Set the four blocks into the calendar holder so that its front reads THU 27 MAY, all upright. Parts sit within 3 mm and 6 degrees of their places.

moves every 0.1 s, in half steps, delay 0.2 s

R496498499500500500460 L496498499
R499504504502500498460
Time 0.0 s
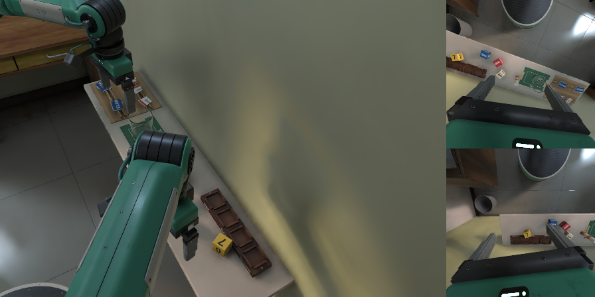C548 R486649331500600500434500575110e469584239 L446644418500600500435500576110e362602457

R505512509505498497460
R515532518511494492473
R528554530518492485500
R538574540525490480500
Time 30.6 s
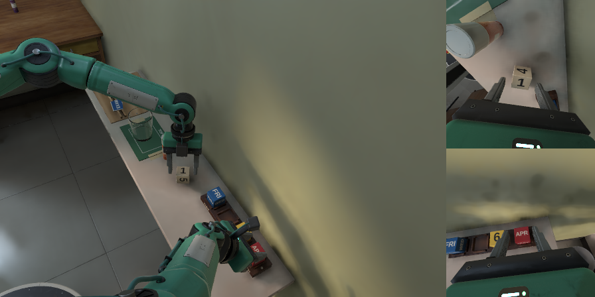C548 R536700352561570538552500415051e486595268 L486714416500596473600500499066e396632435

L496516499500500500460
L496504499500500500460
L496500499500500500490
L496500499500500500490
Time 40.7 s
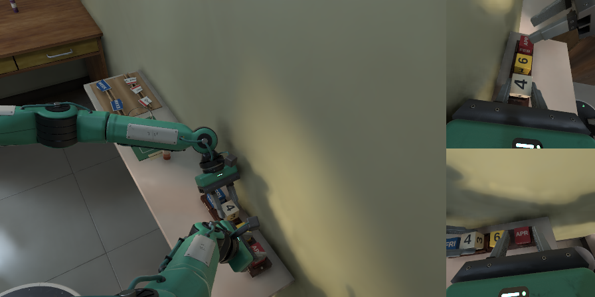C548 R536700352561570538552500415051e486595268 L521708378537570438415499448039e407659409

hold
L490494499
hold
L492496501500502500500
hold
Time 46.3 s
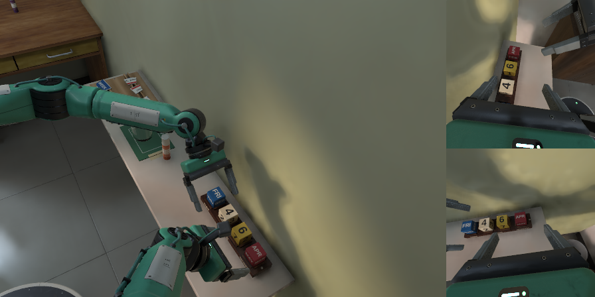C548 R520689342561570538553500415100e478587254 L512692376537571440414500448100e399654428

hold
hold
hold
hold
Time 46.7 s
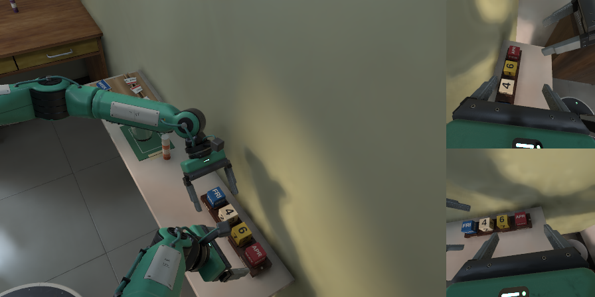C548 R520689342561570538553500415100e478587254 L512692376537571440414501448100e399654428

hold
hold
hold
hold
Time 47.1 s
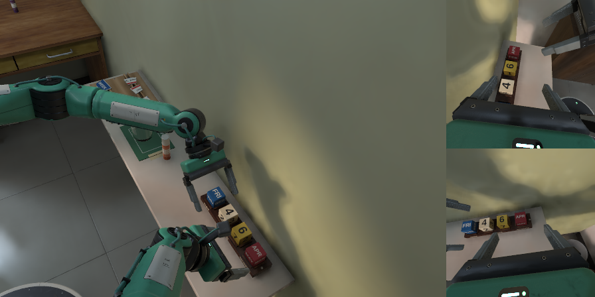C548 R520689342561570538553500415100e478587254 L512692376537571440414501448100e399654428

done
